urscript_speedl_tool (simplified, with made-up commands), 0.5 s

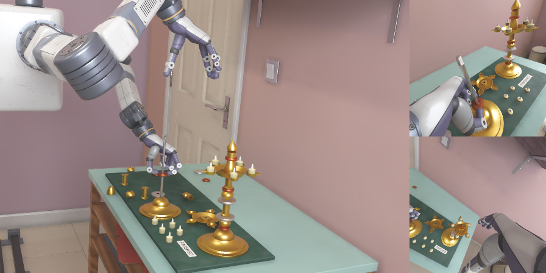R -25 146 1227, 0 100 0, 91 0 41, 96, tips 15 -12 123, 21 106 124, 4 106 125, -13 107 122, -28 104 102. L -89 508 1487, 4 90 -43, -100 1 -7, 14, tips 17 -26 107, 18 -65 108, 6 -44 65, -10 -43 57, -21 -41 52. Base. Camera 1440, 2 24 97, 100 -8 0

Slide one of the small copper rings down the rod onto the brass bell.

right: speedl(in_tool([0.000, 0.000, 0.000, 0.00, 0.00, 0.00]), a=5)
right: rq_move(0)
right: set_thumb([0.000, 0.000, 0.000])
right: set_index([0.000, 0.000, 0.000])
right: set_middle([0.000, 0.000, 0.000])
right: set_ring([0.000, 0.000, 0.000])
right: set_little([0.000, 0.000, 0.000])
left: speedl(in_tool([-0.055, 0.003, 0.118, 0.00, 0.00, 0.00]), a=5)
left: rq_move(255)
left: set_thumb([-0.001, -0.003, 0.000])
left: set_index([0.000, 0.000, 0.000])
left: set_middle([0.000, 0.000, -0.002])
left: set_ring([0.000, 0.000, 0.000])
left: set_little([0.000, 0.000, 0.000])
set_base([0.000, 0.000, 0.000])
